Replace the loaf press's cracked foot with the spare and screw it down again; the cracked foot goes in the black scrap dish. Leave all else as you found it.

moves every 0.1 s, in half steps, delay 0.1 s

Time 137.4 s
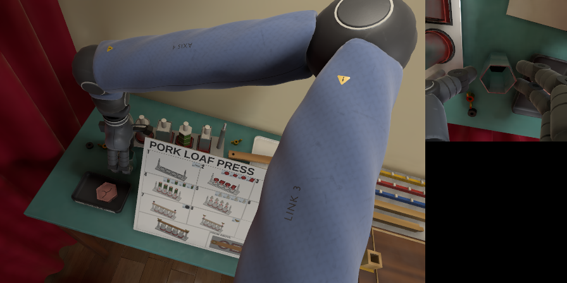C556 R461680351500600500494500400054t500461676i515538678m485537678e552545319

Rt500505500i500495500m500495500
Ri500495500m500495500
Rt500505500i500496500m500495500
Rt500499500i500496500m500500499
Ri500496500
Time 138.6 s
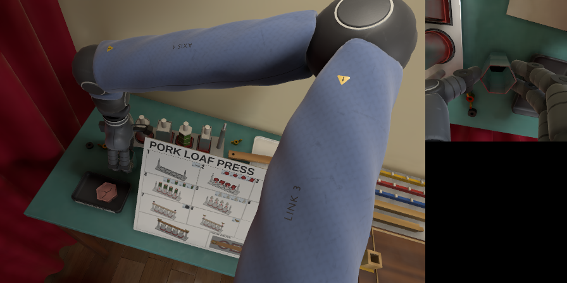C556 R461680351500600500494500400042t500467676i515531678m485532678e552545319

R502454503e502472487
R508434514e509462479
R517426525
R526418538
R535418545499502498500
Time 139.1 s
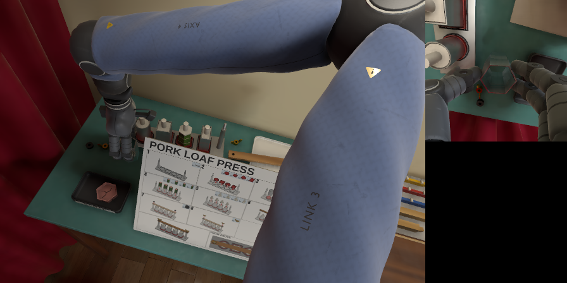C556 R465664356500600500494500400042t500467676i515531678m485532678e555535313

R540422551
R545426550e516462472
R559438547e524470473
R571452544500502500500e531482473
R582472538e539496475
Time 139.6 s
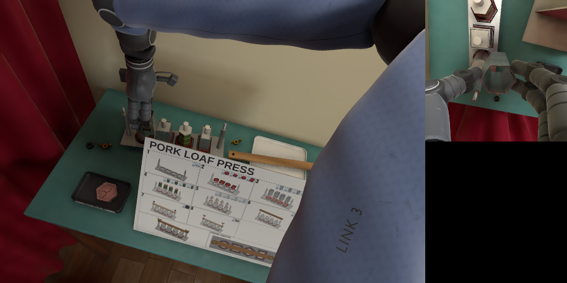C556 R477648368500600500493500400042t500467676i515531678m485532678e559527307

R590486532502502499500e544502477
R586496522e545506479
R579500513501502497500e541506479
R561500506e532506484
R543498503e524506489
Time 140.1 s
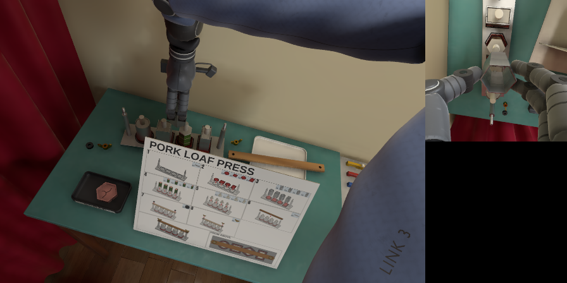C556 R501646375500600500491500400042t500467676i515531678m485532678e573527299

R521498500e513506495
Re504504500
R496496498
hold
hold
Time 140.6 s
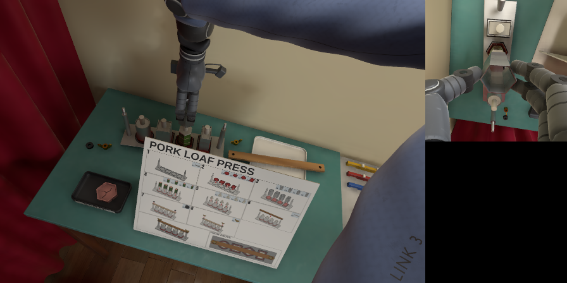C556 R504646375500600500491500400042t500467676i515531678m485532678e574527298

hold
R497518499
R497538499500502500500
R499544498
R499536498
R499518498
